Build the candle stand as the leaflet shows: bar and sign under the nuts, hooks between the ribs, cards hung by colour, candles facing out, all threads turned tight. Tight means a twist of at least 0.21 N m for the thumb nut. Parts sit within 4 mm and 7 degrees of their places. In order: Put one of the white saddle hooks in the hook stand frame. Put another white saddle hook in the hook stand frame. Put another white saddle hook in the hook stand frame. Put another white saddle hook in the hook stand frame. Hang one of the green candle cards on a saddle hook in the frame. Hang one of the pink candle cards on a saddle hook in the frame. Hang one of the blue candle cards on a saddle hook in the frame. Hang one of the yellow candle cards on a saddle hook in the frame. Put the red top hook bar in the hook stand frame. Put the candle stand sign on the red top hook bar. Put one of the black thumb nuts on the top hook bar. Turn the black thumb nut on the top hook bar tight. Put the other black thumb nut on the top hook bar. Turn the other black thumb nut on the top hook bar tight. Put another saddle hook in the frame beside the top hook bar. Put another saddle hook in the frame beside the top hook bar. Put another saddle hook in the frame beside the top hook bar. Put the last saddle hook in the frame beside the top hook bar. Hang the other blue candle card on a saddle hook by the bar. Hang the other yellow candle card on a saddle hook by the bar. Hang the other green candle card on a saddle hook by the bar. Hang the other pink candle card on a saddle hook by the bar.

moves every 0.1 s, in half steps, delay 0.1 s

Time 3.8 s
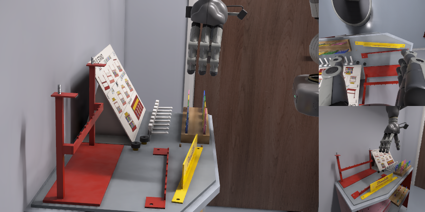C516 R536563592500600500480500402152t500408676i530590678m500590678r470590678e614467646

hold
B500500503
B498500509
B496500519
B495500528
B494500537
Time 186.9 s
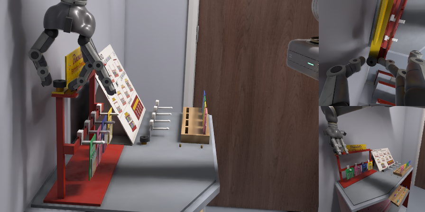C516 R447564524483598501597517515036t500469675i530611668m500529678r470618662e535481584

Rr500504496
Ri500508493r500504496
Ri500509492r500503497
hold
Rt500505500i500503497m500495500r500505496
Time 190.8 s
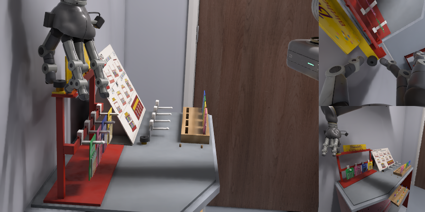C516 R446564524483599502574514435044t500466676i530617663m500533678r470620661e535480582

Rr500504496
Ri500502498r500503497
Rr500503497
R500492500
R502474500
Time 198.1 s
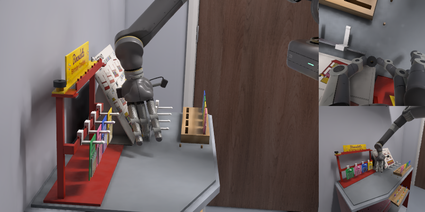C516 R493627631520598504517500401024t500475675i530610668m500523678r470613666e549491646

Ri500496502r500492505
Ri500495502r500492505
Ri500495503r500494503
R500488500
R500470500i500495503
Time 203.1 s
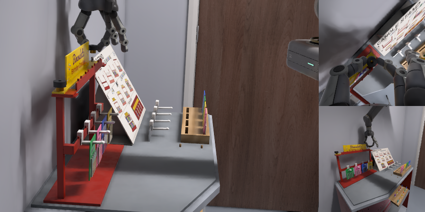C516 R453558619487598516578500562024t500475675i530598675m500523678r470595676e554454605

hold
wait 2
R499508498500502498500
R497518495
R499520496
R500516498
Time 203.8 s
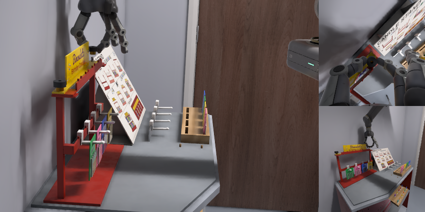C516 R452559618488598517579499562024t500475675i530598675m500523678r470595676e552455605

R502508500
R500504500
hold
hold
hold
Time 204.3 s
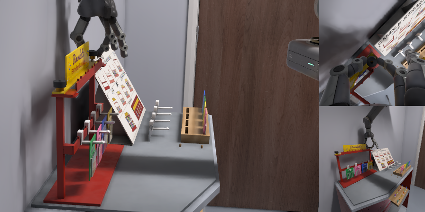C516 R452562618488598517579499562024t500475675i530598675m500523678r470595676e552456605

R500504500
R500508500
R500508500
hold
R502500499
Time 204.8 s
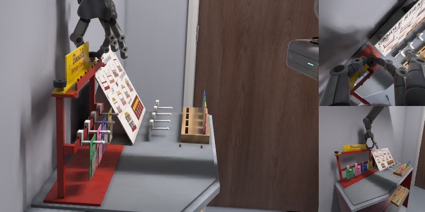C516 R452563618488598517579499562024t500475675i530598675m500523678r470595676e551456605

hold
Rt500507498i500499500m500489496
R502502500498502500500t500502499m500496499
R502502500496504501500t500499500i500501500m500501500
R504504501493504502500t500498500i500501500m500502500
R505504503491504504500t500497500m500503500
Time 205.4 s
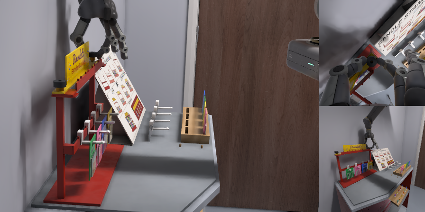C516 R452563618488598515580500561026t500474675i530598675m500523678r470595676e552456605

R505504503489504503500t500496500m500504500
R507504504488506505500t500487500i500512492m500512500r500514492
R507504506486508507500t500482500i500515491m500515500r500517491e515494533
R507504506484508506500t500482499i500516490r500517490
R506506508482510506500t500492500i500516489r500515490
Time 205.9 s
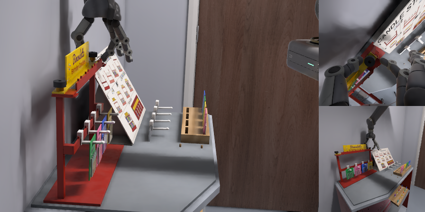C516 R454565619483599504583511555053t500460676i530610668m500536678r470608669e554455611

R507506506482510506500t500499500i500511491r500513490
R507506504482510506500i500508493r500510492
R507504506484508506500i500505496r500506495
R505502503486506505500
R503502503491504502500t500501500
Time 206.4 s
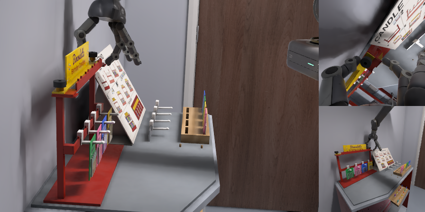C516 R456566620478597491586524544061t500456676i530624657m500541678r470624658e558454619

R500502500496502501500
hold
hold
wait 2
R502500507
R505500514502500500500
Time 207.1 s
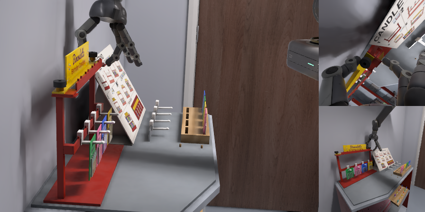C516 R456567620477597488587526542061t500456676i530625657m500541678r470624657e559454621

R505500522
R507500529
R516500535
R527498533t500504500
R538498522t500506500
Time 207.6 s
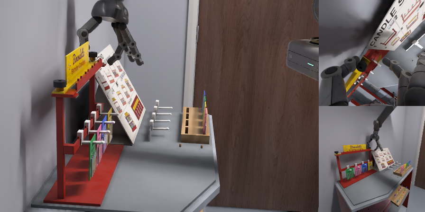C516 R457567625477597489587526543064t500453676i530625657m500541678r470624657e560454623

R544500505
R542500488t500506499
R533500473t500505499
R519500464e512486493
R505500462t500499500
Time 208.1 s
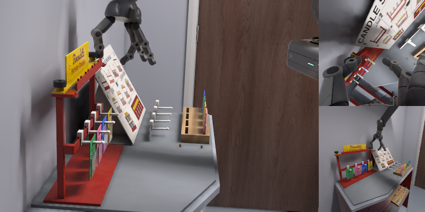C516 R467566627476597489587526542058t500459676i530625657m500541678r470624657e567448623

R490500465t500497500
R475500467t500495501
R463500476t500493501
R454500493t500491502
R456500512t500491501
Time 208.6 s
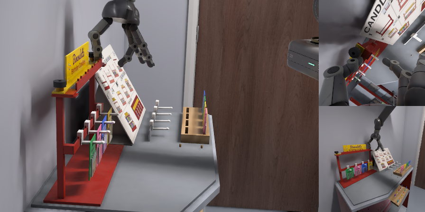C516 R464566618477597489587526543055t500462675i530625657m500541678r470624657e565449620

R464500530t500492501
R480500538
R496500542t500499500
R509500537t500501500
R523500533500500500500t500504500
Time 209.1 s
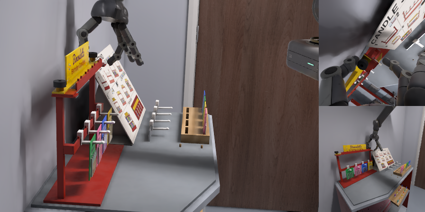C516 R457566624477597489587526543067t500451676i530625657m500541678r470624657e560454623

R536500521t500505500
R542498506t500507499e529480509
R542498488t500508499
R536500472t500507499
R523500458
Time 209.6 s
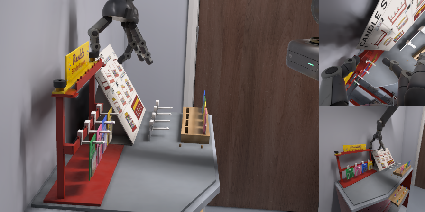C516 R464566630477597489587526542064t500454676i530625657m500541678r470624657e566450625

R506500458
R490500465t500499500
R475500469
R463500476t500494501
R455500491t500492501
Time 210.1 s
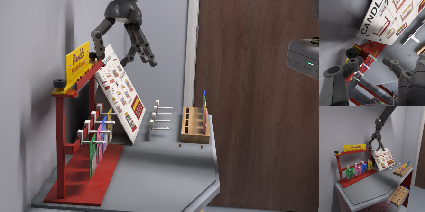C516 R467566620477597489587526543054t500463675i530625657m500541678r470624657e566448621

R456500510t500491501
R464500528t500492501
R477500542t500495501
R491500545
R510500542t500501500e508502525
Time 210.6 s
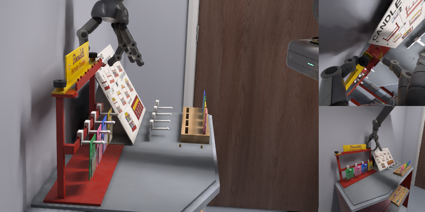C516 R457566621477597489586525543065t500452676i530625657m500541678r470624657e560453621

R523500531t500503500
R536498521t500505500
R543498509t500507499
R544500490t500508499
R535500474t500508499
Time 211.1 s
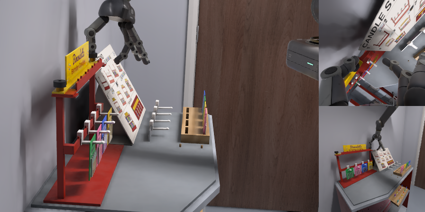C516 R461567630477597489587526542067t500451677i530625657m500541678r470624657e564451625

R523500458
R508500461t500501500
R491500463t500498500
R477500469t500497500
R465500477t500495501
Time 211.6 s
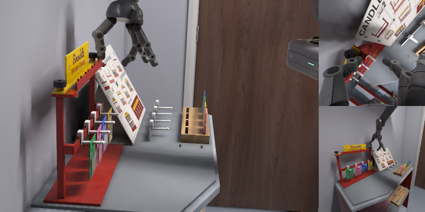C516 R468567621477597489587526543056t500461675i530625657m500541678r470624657e567447621

R457500491t500493501
R456500510t500492501e475526510
R461500525t500493501
R474500522
R485500511t500498500
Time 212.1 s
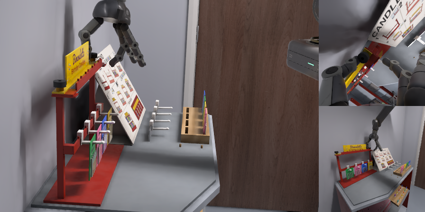C516 R458567619477597489586525543063t500455676i530625657m500541678r470624657e560452621

R492498500t500501500
Rt500503500
R500500500
hold
hold
hold
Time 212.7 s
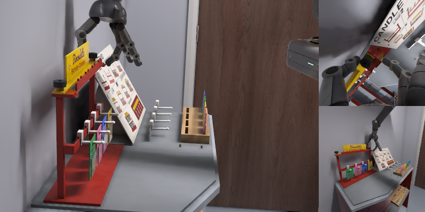C516 R456566620477597489587526543062t500456676i530625657m500541678r470624657e559454621

R502500507
R505500514
R505500522
R505500528
R515500533t500502499
R527500532t500504499
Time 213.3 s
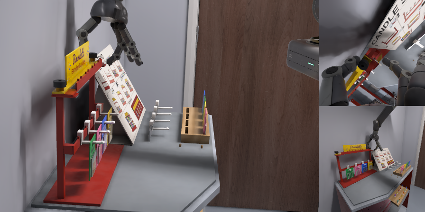C516 R456566624477597489587526543063t500454676i530625657m500541678r470624657e560454623

R538500522
R544500507t500507499
R542500488
R535498474t500505499
R522500462t500502500
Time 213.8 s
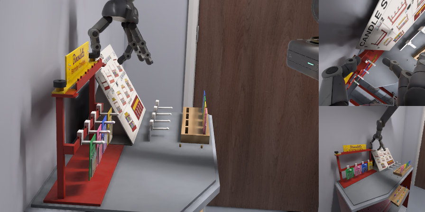C516 R464567630477597489587526542061t500456676i530625657m500541678r470624657e566449625

R505500462t500499500
R490502465t500497501
R477500467t500496501e485510494
R465498477t500494501
R455500491t500492501
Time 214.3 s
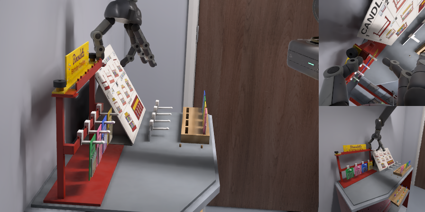C516 R466567619477597489587526543055t500463675i530625657m500541678r470624657e566448621

R454500509t500491501
R463500526t500492501
R474500520
R485500509
R492498498t500502500
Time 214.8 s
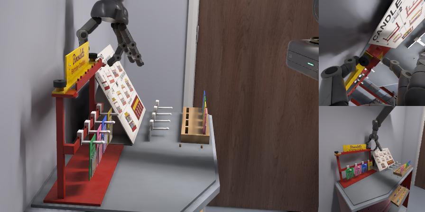C516 R457567620477597489587525543064t500453676i530625657m500541678r470624657e559453621

Rt500504499
R500500502
Rt500503500
hold
hold
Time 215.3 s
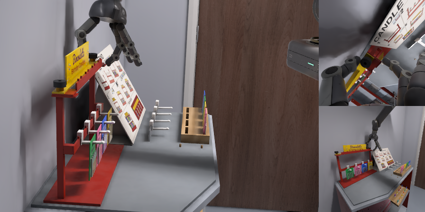C516 R456567620477597489587526543062t500456676i530625657m500541678r470624657e559454621

hold
hold
R503500505
R505498512
R505498522498500501500
R505500528
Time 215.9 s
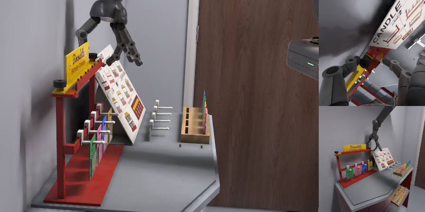C516 R456566621477597489587526543061t500456676i530625657m500541678r470624657e559454622

R516500535500500500500
R527500532t500503499
R538500522
R544500507t500506499
R542500488t500506499
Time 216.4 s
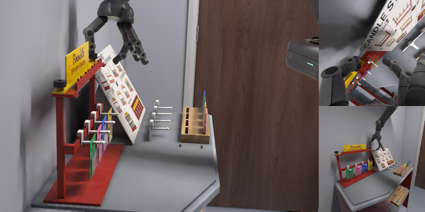C516 R462566630476596488587526542063t500454676i530625657m500541678r470624657e563452625

R535500474t500505499
R522500460
R506500460t500500501e502494490
R490500465t500498501
R477500469t500496501
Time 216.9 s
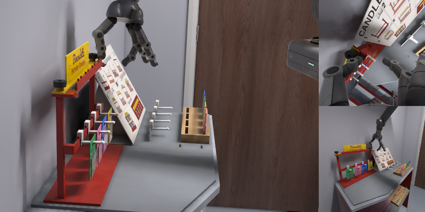C516 R468566622476596488587526542056t500462675i530625657m500541678r470624657e568447623

R463500476t500493501
R455500491t500491501
R456500510t500490501
R463500524t500491501
R474500520
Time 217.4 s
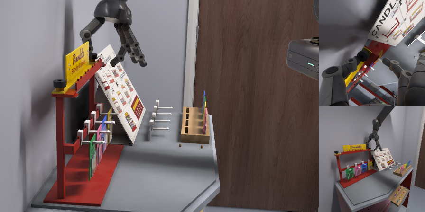C516 R459566618477597488586526543062t500455676i530625657m500541678r470624657e562451621

R485500511
R492500500t500503500
Rt500504500
hold
hold
hold
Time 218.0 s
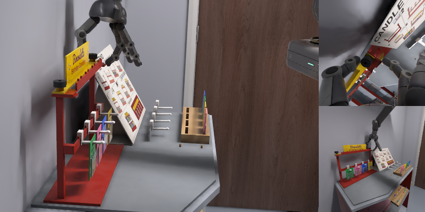C516 R456566620477597488587526543062t500455676i530625657m500541678r470624657e559454621

R500486500t500505499m500496500
R500472500t500512499m500489500
R500466498502496499500t500505499i500499501m500493499r500499501
R497470497506490500500t500502500i500500499m500498500r500500499
R493480496511482499500t500504500i500500499m500496500
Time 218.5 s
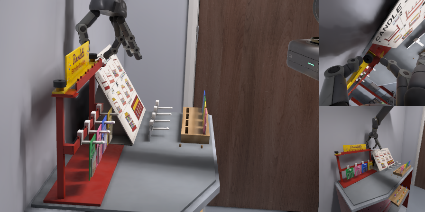C516 R456561620477597489586525545047t500463675i530625657m500533677r470624657e560452620

R491490496517472496500i500501499r500501499
R487492493520466495500
R488494491520466495500i500500501m500496500e484510488
R491506494516474496500t500509498i500494505m500486496r500495505
R497518497509486498500t500502500i500499501m500497500r500499501
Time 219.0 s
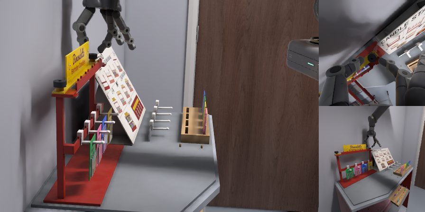C516 R453558618482598499570513570039t500466676i530626656m500529678r470625656e557453616

R498526500504494499500i500501499m500503501
R500528498
R500518500m500505501r500503497
Rr500504496
R500498500
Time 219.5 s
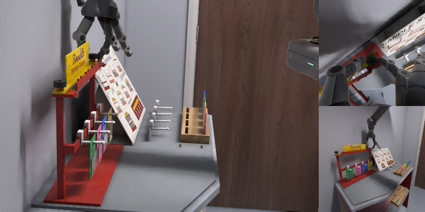C516 R452564618483599501567510574037t500469675i530623659m500529678r470621660e555456616

hold
Rr500503497
hold
Rt500504500i500502498m500495500
hold
Rm500495500
Rt500504500i500502498m500495500
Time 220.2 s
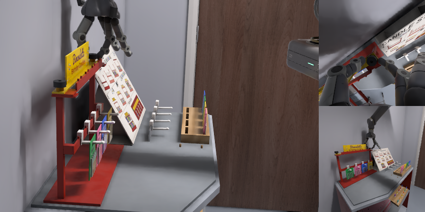C516 R452564618483599501567511573032t500471675i530623659m500526678r470621661e555456616

Rt500504500m500495500
Rt500499500m500499499
Rt500506498i500501499m500488496r500502498
Rt500514495i500497502m500477491r500499501
Rt500519493i500493505m500470487r500495504
Ri500492506r500493505
R500498500498510501500t500519493i500495504m500471487r500492506
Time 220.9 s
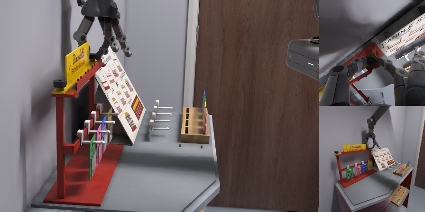C516 R452564619483599501567510573025t500474675i530616665m500522678r470618663e555456616

R500498500496526501500i500498501r500492506
R500498498491546502500r500492505
R500498498487568501500t500517494i500499500m500474489r500495503
R500498498485580500500t500519493i500495503m500471488r500498501
R500498498485586502500i500493504r500496502e499496481
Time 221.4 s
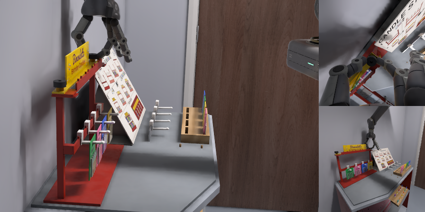C516 R453564619483599501588515545024t500474675i530609669m500522677r470606671e554455613

R500498498487582503500i500493504
R500500498487570501500r500495503e496496466
R498498500489554501500i500496502r500496502e494496459
R498498500493534502500
R498498500498518501500
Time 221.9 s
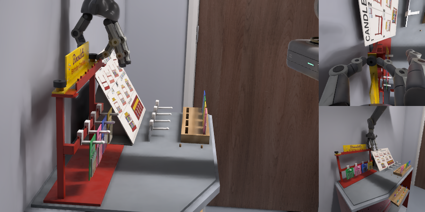C516 R453564618484599501596516476024t500474675i530601674m500522677r470601674e553455605

R498498500500506502500i500497501r500498501
hold
hold
Rt500510497m500485495e501498488
R500498500501496502500t500501500i500502499m500499500r500501499
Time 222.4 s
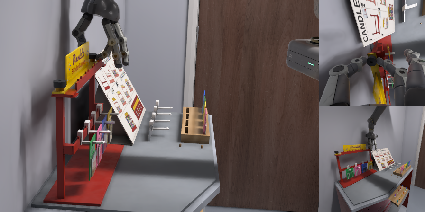C516 R453564618484599501593516467024t500474675i530597675m500522677r470598675e553455603

R500498500504492501500t500498500m500501500e501498488
R500500500504484501500t500497500m500502500
R500500500508456500500t500496500i500501500m500503500r500501500
R500500502513426499500t500496500m500503500
R500500502515408500500t500498500i500503499m500504500r500503499
